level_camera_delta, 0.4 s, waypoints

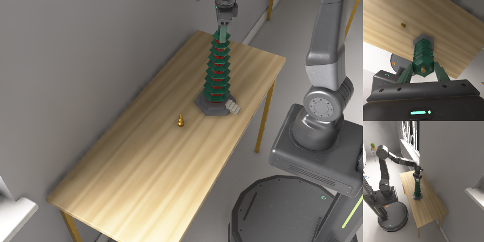R 142 811 1148, 1 100 0, -2 0 100, 55. Base. Camera 1852, 0 74 67, 100 0 0

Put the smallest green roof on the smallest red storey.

R500500500500500500515
